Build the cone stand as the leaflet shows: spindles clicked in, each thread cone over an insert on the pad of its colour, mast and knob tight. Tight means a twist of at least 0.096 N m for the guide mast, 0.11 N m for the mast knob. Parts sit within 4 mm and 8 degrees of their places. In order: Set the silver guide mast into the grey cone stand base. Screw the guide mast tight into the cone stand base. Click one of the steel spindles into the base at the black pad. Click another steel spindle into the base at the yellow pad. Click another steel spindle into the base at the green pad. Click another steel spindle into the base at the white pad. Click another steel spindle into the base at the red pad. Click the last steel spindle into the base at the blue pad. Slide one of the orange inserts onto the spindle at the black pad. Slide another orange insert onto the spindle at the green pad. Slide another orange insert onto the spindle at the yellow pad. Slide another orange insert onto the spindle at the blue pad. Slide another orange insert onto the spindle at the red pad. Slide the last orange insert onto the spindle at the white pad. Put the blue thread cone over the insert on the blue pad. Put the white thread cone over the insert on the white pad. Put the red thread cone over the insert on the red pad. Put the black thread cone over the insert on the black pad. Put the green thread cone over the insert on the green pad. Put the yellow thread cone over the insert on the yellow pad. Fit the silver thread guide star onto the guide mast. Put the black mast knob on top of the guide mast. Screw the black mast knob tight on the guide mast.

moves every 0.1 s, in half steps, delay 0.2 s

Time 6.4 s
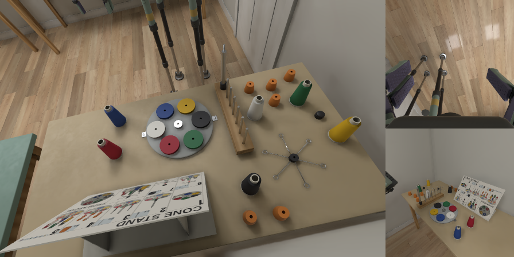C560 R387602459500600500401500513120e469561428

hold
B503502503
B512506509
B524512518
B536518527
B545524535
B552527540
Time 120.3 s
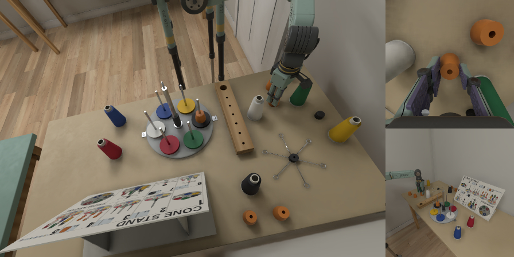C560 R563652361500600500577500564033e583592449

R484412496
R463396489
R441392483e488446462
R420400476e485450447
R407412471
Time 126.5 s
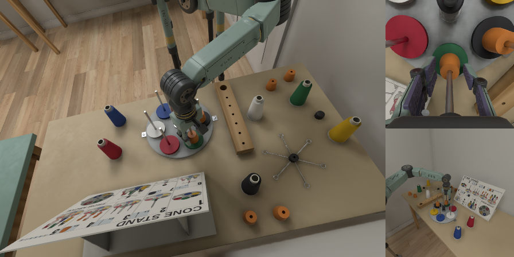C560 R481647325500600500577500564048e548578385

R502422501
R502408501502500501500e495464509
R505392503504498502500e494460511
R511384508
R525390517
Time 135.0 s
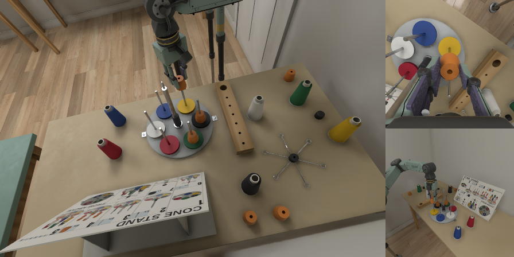C560 R475617364500600500577500563033e558566399

R500558500
R500562500
R500566500
R500564500e504530493
R500558500e504532493
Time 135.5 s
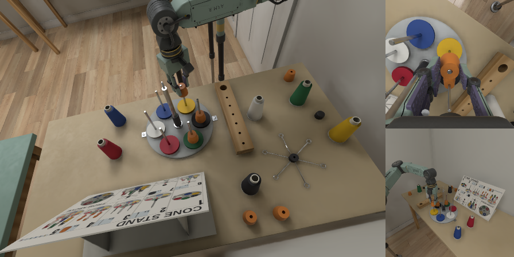C560 R475630364500600501577500563033e559571398

R500552500e502530492
R500540500
R500532500
R500522500
R500514500
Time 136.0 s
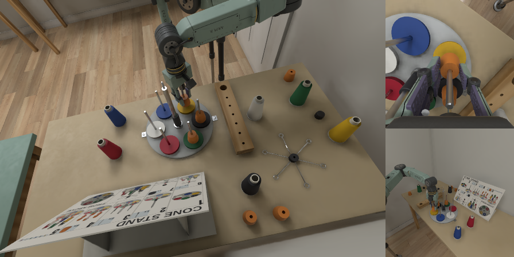C560 R475644364500600501577500563033e559578396

R500508500
hold
hold
R500502500500500500515
hold
hold
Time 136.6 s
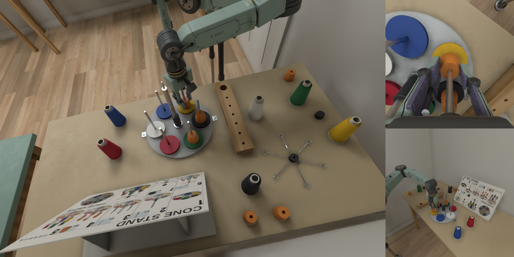C560 R475646364500600500577500563033e559579396

hold
hold
hold
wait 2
R500474500
R500448500
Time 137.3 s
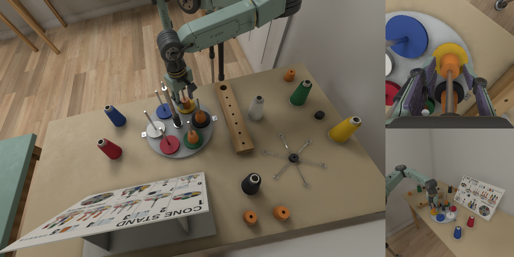C560 R475647364500600500577500563048e559579396

R502426501504500505500
R504414500510502507500
R509398500513504509500
R516386499513504509500e505478516
R537396499510506507500
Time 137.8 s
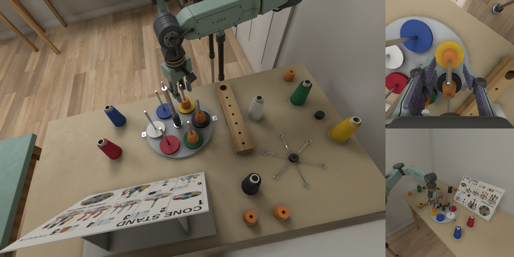C560 R475630364496600504578500563048e560572399

R556422500505510503503
R586460504501512498500
R607492511496512495500e550492585
R621512519494510495500e556498604
R624518527494508495500e552504611
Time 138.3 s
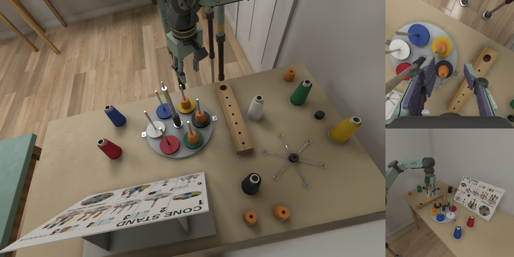C560 R490610365493599509583500556051e568570412

R619522531496506495500e543506615
R621524532497506496500e532494621
R619524535
R617524535498504499503e519518605
R614528533498504499500e512522597
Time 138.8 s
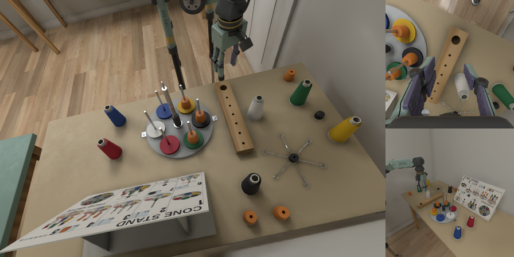C560 R522615372497600505586500551051e578571442

R615530535497504496500e501502598
R613536534497506496500e496504588
R616538534497506496504e497518580
R614542533497506496500
R612544532497506496500
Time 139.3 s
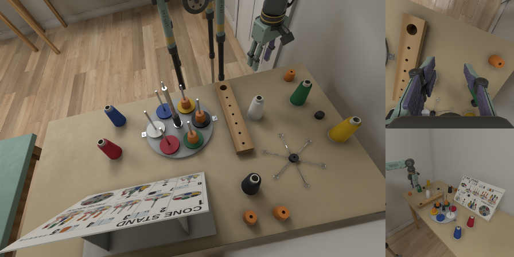C560 R552623381498600503588501547053e579575467

R610544531497506496500
R603540527496506498500
R583532523
R557522516499504497500
R530510507
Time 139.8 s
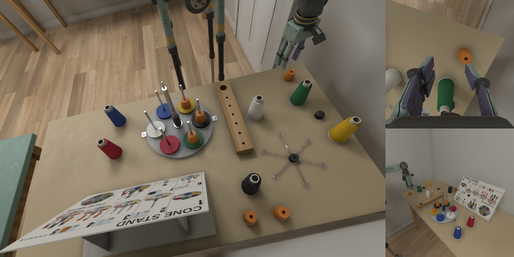C560 R581634389499600500591501542055e578584479

hold
hold
hold
hold
R498522499
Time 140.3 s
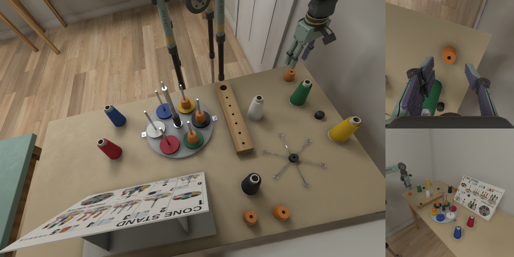C560 R586636391500600500591500541055e578585480

R497546501
R497560501
R500558500
R500550500
R500542500
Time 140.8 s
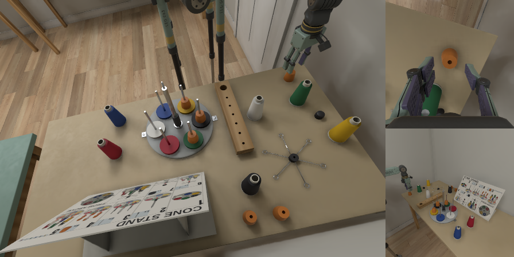C560 R586645391500600500591500541055e579590481

R500522500
hold
hold
R500500500500500500476
hold
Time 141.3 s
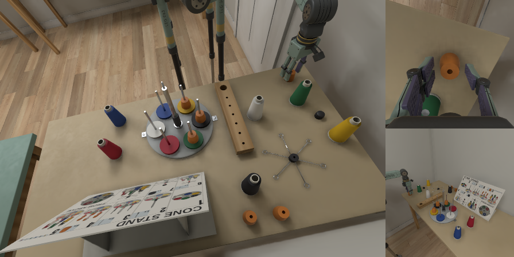C560 R586652391500600500591500541055e579593481

hold
hold
hold
hold
hold
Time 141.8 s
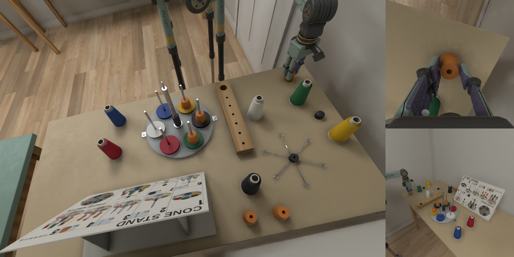C560 R586652391500600500591500541034e579593481

hold
R500486500
R496468498
R484442496e500478496
R465422493500502500500
R435418486500504500500
R409424479500504500500
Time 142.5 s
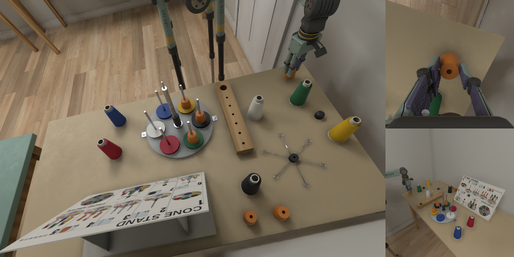C560 R583644390500600500591500541034e579588480

R395434476502504501500
R385440474501506503500
R381448473499506502500
R379454473499506502500
R379454473502506501500
